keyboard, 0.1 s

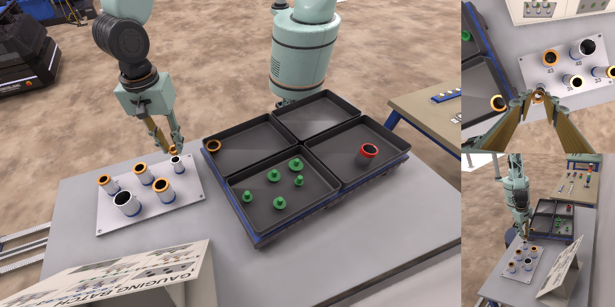R -232 511 473, 2 100 1, -100 2 8, 34. Base. Camera 666, -6 77 64, 100 7 0

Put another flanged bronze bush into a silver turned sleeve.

> a2 f5 q1 x34
